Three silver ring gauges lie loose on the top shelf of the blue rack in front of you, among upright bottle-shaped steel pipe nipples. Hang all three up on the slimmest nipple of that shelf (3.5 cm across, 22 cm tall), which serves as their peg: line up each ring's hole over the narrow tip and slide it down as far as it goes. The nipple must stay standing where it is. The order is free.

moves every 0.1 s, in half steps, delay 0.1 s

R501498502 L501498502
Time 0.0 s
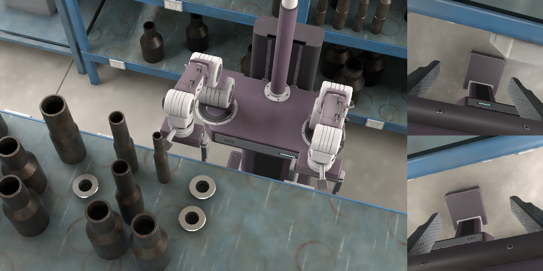C559 R479904470500600500404500529110e495870521 L569904443500600500404500529110e584870494

E496510
E486535
E473567
E463591
E461596
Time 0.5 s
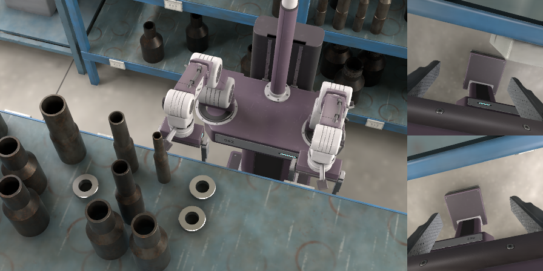C559 R479904470500600500404500529110e495870521 L569904443500600500404500529110e584870494

E468579
E481548
hold
hold
hold
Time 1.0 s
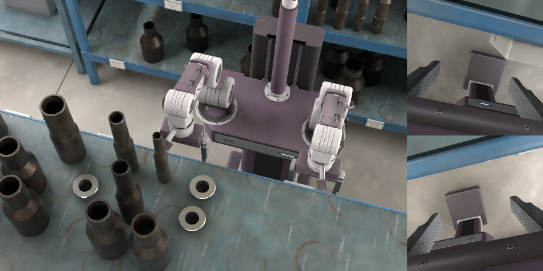C559 R479904470500600500404500529110e495870521 L569904443500600500404500529110e584870494

hold
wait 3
R501494502e501494502 L501494502e501494502
R501486502e501486502 L501486502e501486502
R500478504e501478502 L500478504e501478502
R500470504e501470502 L500470504e501470502
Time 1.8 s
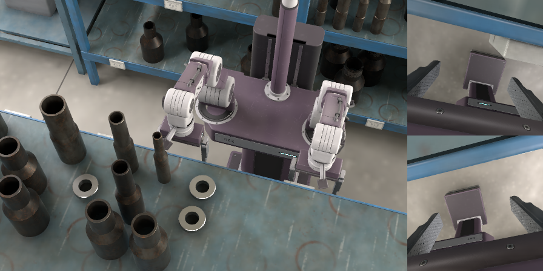C559 R479902470500600500404500529110e495868521 L569902443500600500404500529110e584868494

R501462502e500462500 L501462502e500462500
R501456502e500458500 L501456502e500458500
R501450502e498460497 L501450502e499460494
R501442502e500458500 L501442502e499458498
R501446502e501454502 L501446502e501456502
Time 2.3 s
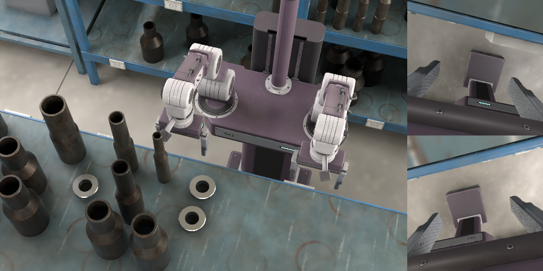C559 R479891470500600500404500529110e495859521 L569891443500600500404500529110e584859494

R500450504e501454502 L500450504e501454502
R499454503e500456500 L499454503e500456500
R501450502e501454502 L501452502e500456500
R501450502e501454502 L500452500e501454502
R501452502e501454502 L501452502e501454502
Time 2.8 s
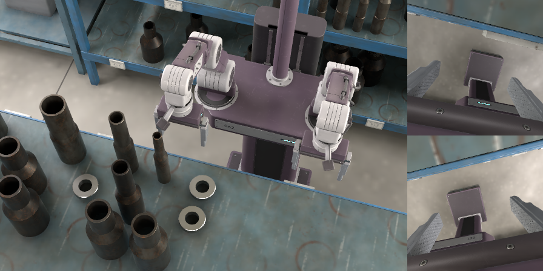C559 R479878470500600499404500529110e495847521 L569878443500600500404500529110e584847494

R501452502e500456500 L501452502e501454502
R501452502e500456500 L501452502e501454502
R501450502e501454502 L499450503e501454502
R499450503e501454502 L499450503e501454502
R499450503e501454502 L501450502e501454502
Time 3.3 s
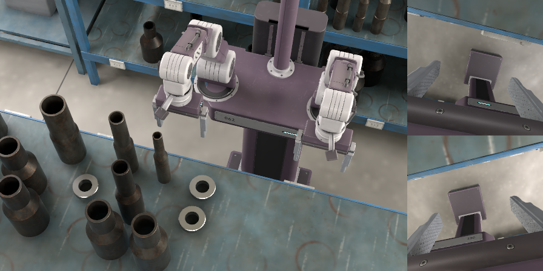C559 R479865470500600499404500529110e495834521 L569866443500600499404500529110e584834494

R501450502e500456500 L501452502e501454502
R501452502e500456500 L501452502e501454502
R501452502e500456500 L501452502e501454502
R501452502e500456500 L501452502e501454502
R501452502e500456500 L501452502e500456500
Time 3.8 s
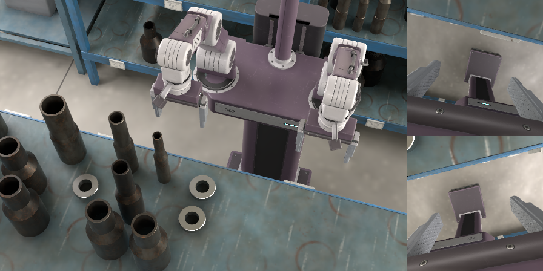C559 R479853470500600499404500529110e495822521 L569853443500600500404500529110e584822494

R501450502e500456500 L499452503e501454502
R499450503e501454502 L499450503e501454502
R499450503e501454502 L501450502e501454502
R501452502e500456500 L501452502e500456500
R501450502e501456502 L502452503e501454502
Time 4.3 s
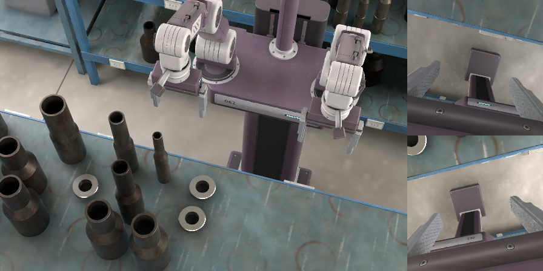C559 R479839470500600499404500529110e495807521 L569840443500600499404500529110e584807493

R501452502e500456500 L502452503e501454502
R501454502e500456500 L501452502e500456500
R501456502e499456498 L499456503e499456498
R499462503e501454502 L499462503e500454504
R500470504e501462506 L501470502e501460506
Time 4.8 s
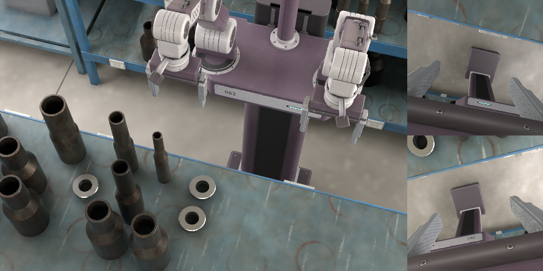C559 R479829470500600500404500529110e494797521 L569829443500600500404500529110e584797493

R502478503e502474503 L502478503e502474503
R502484503e500488500 L500486504e501488502
hold
hold
R505508492492500503475
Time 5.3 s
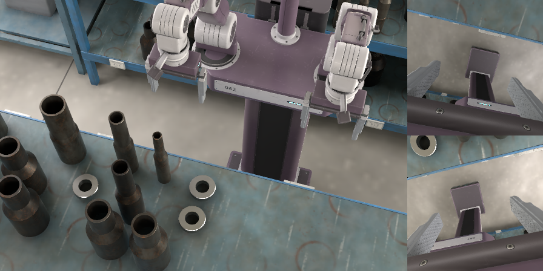C559 R479825470500600500404500529110e495791521 L569825443500600500404500529110e584791494

R510520478484498505500
R516528462475496506500
R520532450468496508500
R522536441466496509500
R522536437466494509500
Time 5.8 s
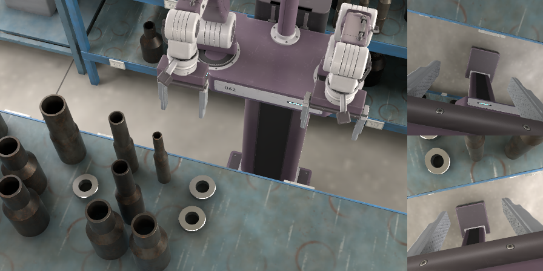C559 R482832460495598481404500527085e499787530 L568825443500600500404500529110e584791494

R520538433465494508500 L501498502
R519540432465494508500
R520544431465494508500
R520546431465494508500
R517550433466496507500
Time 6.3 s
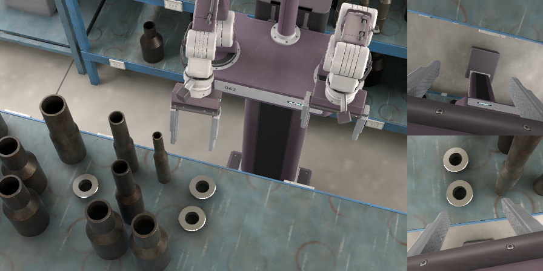C559 R488844442489588453402500522085e502786537 L569825443500600500404500529110e584791494

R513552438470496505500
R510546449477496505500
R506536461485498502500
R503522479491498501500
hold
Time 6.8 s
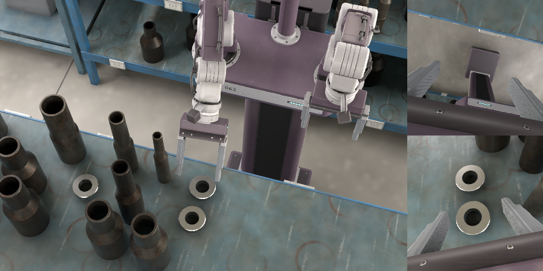C559 R490856428487577437402500519085e502787533 L569825443500600500404500529110e584791494

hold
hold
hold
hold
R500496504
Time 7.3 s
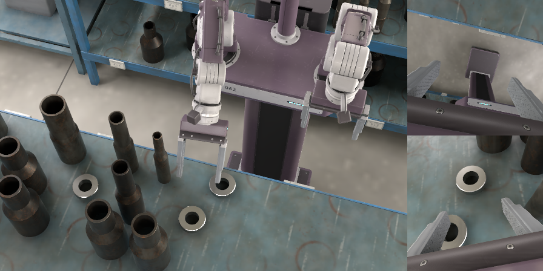C559 R490857428488576436402500519085e502787532 L569825443500600500404500529110e584791494

hold
hold
hold
R523506507498498501500
R545514512497494499500
R558522513496490500500
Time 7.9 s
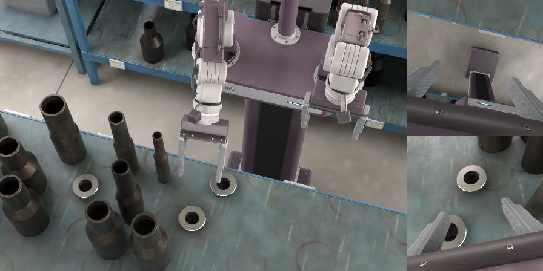C559 R492857428488575435402500518085e502787533 L568825443500600500404500529110e584791494

R558528511496490500500 L502498503
R550530504496492500500
R534530498497494499500
R519532493
R505530490
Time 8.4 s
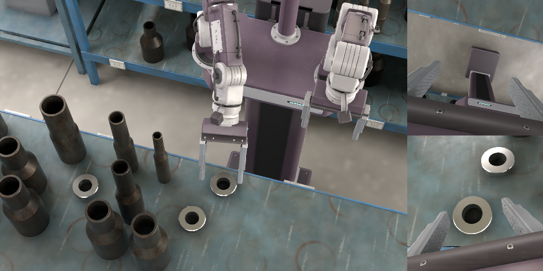C559 R505864429492573432401500511085e505787532 L569825443500600500404500529110e584791494

R500518493
hold
hold
hold
hold
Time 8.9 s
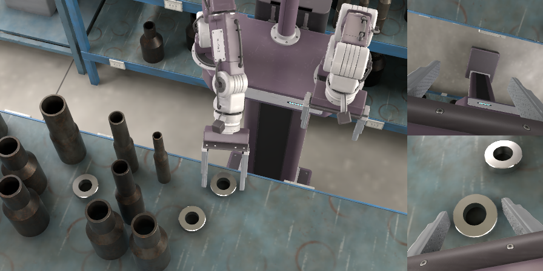C559 R506869427493573432401500511085e505788529 L569825442500600500404500529110e584791494

R500498504500500500460
R499498503500500500460
R501498502500500500460
R501498502500500500460
R499498503500500500490
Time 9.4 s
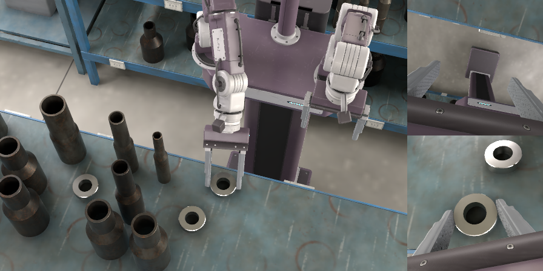C559 R506869427493573432401500511065e505788529 L569825443500600500404500529110e584791494

R499498503500500500490
R499494503500500500490
R498474504
R496446505
R489422509
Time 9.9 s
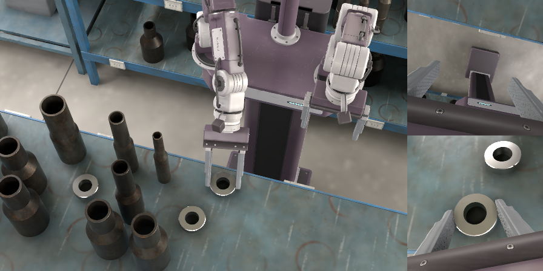C559 R505867427493573433401500511066e505787530 L569825442500600500404500529110e584791494

R481406514498502501500
R472400520
R466400521498502501500
R461404520500504500500
R458406519
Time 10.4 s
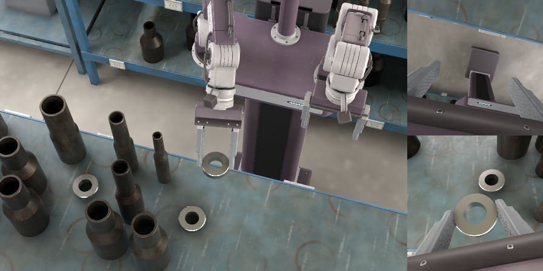C559 R500844431492573432401500512066e503785540 L569825443500600500404500529110e584791494

R456406520499504503500
R453408520
R451414519498504501500
R450422517
R445436510498504501500
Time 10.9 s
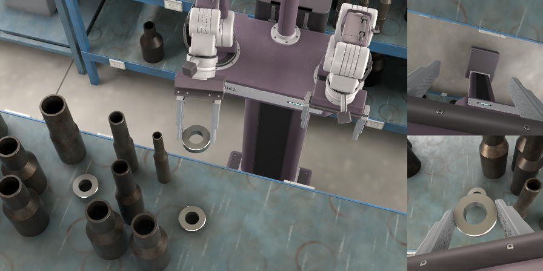C559 R489820436490573433401500514066e502785543 L569825443500600500404500529110e584791494

R441450504
R436468495
R434484489498500501500
R443498488
R457504491
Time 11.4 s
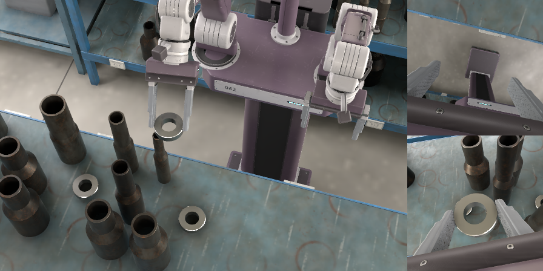C559 R472809435490573433401500514066e498786535 L569825443500600500404500529110e584791494

R477502498
R495498503500500500500
hold
hold
R502496503
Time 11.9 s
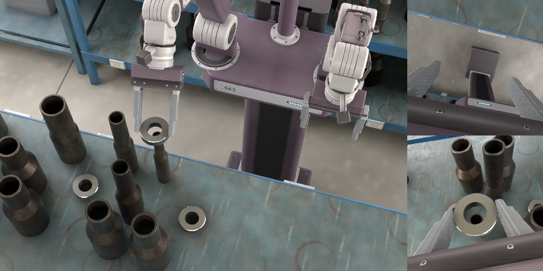C559 R467810434490573433401500514066e496787533 L568825443500600500404500529110e584791494

hold
R501506502
R502518503
R502530503
R503540505
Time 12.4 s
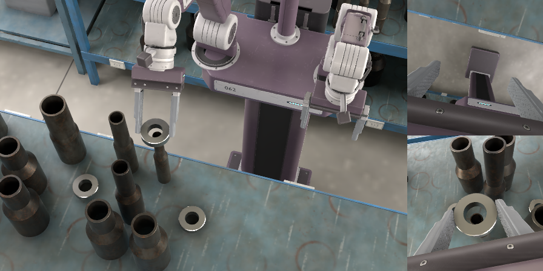C559 R467813434490573433401500514066e497786535 L568825442500600500404500529110e584791494

R503546505
R503554505
R502558503
R502558503
R500554504
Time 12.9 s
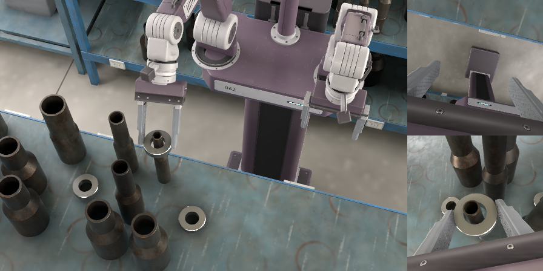C559 R467826434490573432401500514066e498786538 L569825443500600500404500529110e584791494

R500544504
R501536506
R503532505
R502534503
R502538503
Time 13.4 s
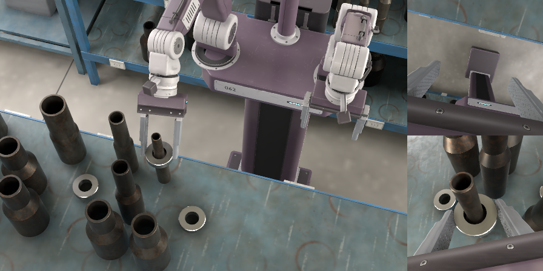C559 R467839434490573432401500514066e499786538 L569825443500600500404500529110e584791494

R500542504
R499546503
R499548503
R502548503
R502548503
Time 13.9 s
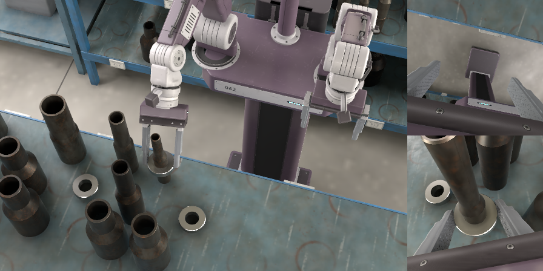C559 R467851434490573432401500514066e498786537 L569825443500600500404500529110e584791494

R501550502
R501548502
R501546502
R501540502
R500528504
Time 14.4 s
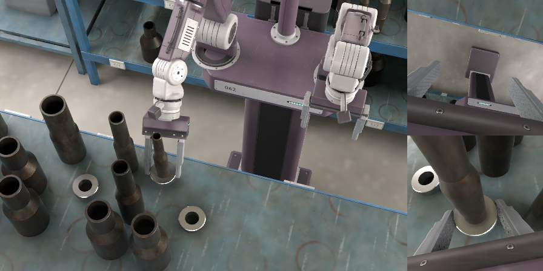C559 R467866434490573433401500514066e496787532 L569825443500600500404500529110e584791494

R500516504
hold
hold
hold
hold
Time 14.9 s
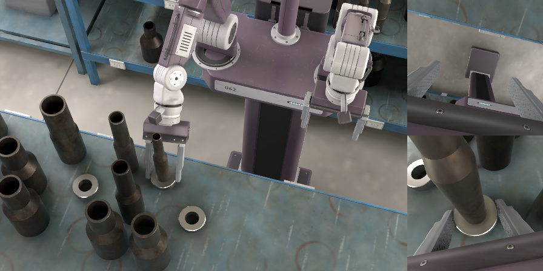C559 R467869433490573433401500515066e495787531 L569825443500600500404500529110e584791494

R499498503
hold
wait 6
R499498503500500500519
hold
hold
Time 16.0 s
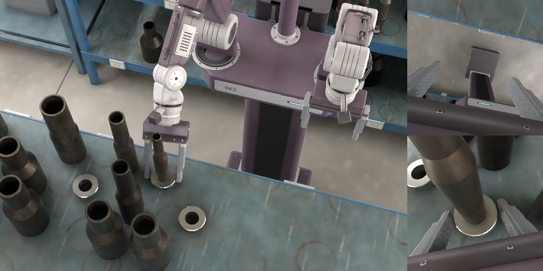C559 R467869433490573433401500514084e495787531 L569825443500600500404500529110e584791494

hold
R503498508
R507492522
R511482536
R516474552
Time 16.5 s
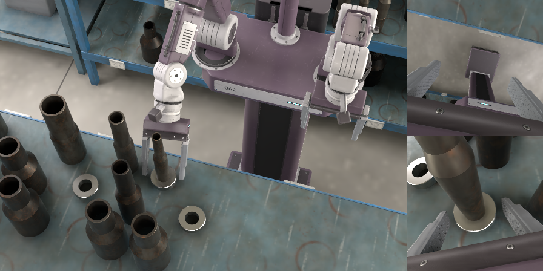C559 R468868436490573433401500514085e496787533 L568825442500600500404500529110e584791494

R523464559500502500500
R540454557
R560448543
R571454505500502500500
R572466465
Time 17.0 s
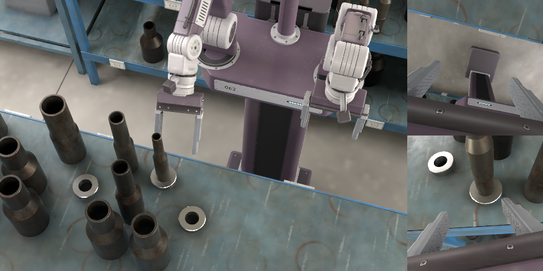C559 R478856448489573432401500516085e503785550 L569825443500600500404500529110e584791494

R561478439500502500500
R543486429
R527492422
R513500419
R500508417
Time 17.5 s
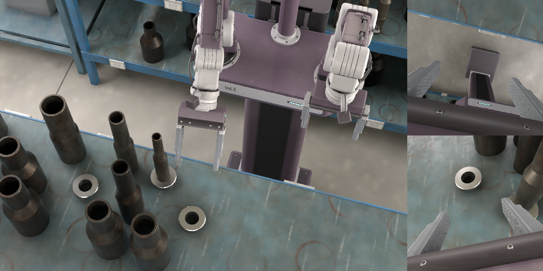C559 R490852431487573433402499517085e502785541 L569825442500600500404500529110e584791494

R494516422499498498500
R490522435
R491524451
R494514475
R497504495
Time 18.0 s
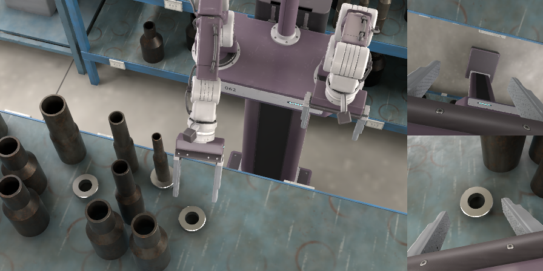C559 R488858413489573433401500517085e501791521 L569825442500600500404500529110e584791494

hold
hold
R503512486
R502528468500502500500
R494538464500500500500
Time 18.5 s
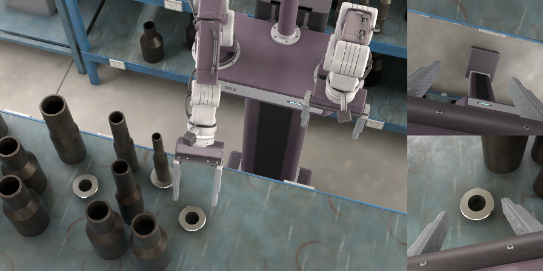C559 R488859411488573432401500517085e501791519 L569825443500600500404500529110e584791494

R487538468500498500500
R488534477
R492526486
R496512498
R499502503
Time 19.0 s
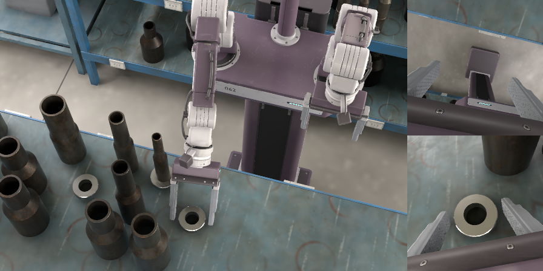C559 R486868404489573433401500516085e499796510 L569825442500600500404500529110e584791494

hold
hold
hold
hold
hold
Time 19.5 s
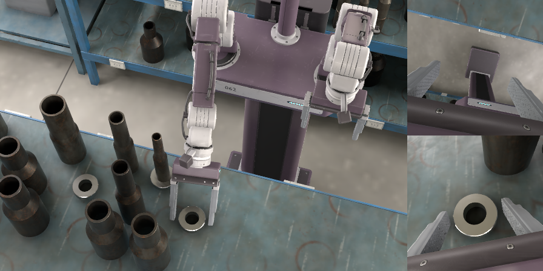C559 R486869404489573433401500516085e499797509 L569825442500600500404500529110e584791494

R499498503
hold
hold
hold
hold
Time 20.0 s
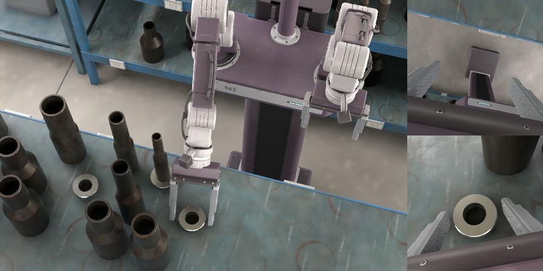C559 R486869404489573433401500516085e499797509 L569825443500600500404500529110e584791494

R501498502500500500460
R499498503500500500460
R499498503500500500460
R499498503500500500490
R500484504500500500490
R499458506500500500490
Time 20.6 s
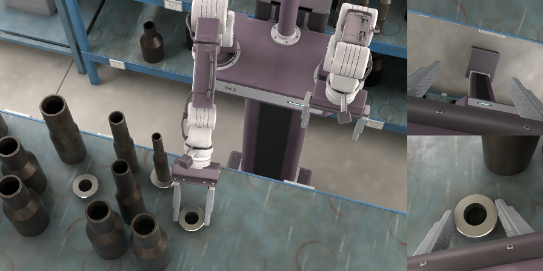C559 R486869404489573433401500516066e499797509 L569825443500600500404500529110e584791494

R499428510
R501408516500502500500
R499398522
R497396525498504501500
R492402529498504501500
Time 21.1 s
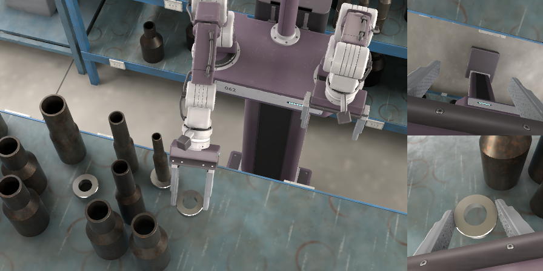C559 R485848407488574433402500517066e500793515 L569825443500600500404500529110e584791494

R489412528
R486418527500502500500
R485422528
R481424533501502502500
R476424536
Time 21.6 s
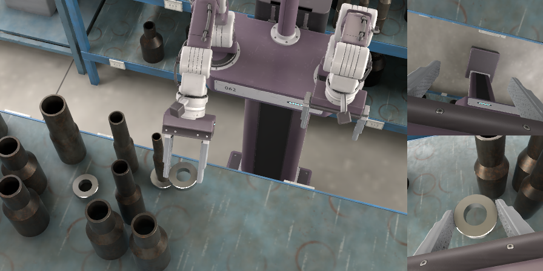C559 R482826414486574434402499519066e499791521 L569825442500600500404500529110e584791494

R472426541
R469432548
R463446554497500499500
R458468557
R459488556
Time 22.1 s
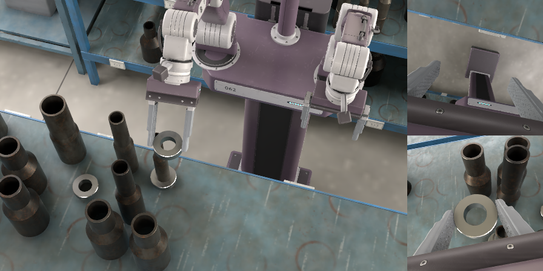C559 R473810426486573433402500520066e497789525 L569825443500600500404500529110e584791494

R467500546
R480504532500500500500
R492502514
R500498504
hold
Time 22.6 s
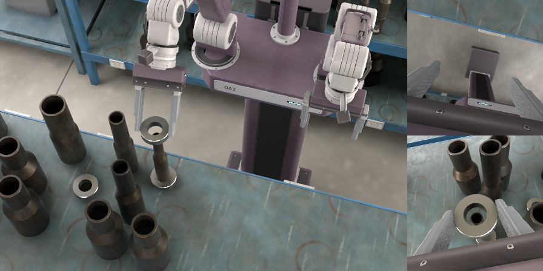C559 R467810434487573433402500519066e497787533 L568825443500600500404500529110e584791494

hold
hold
hold
R503496508
hold
R503496505
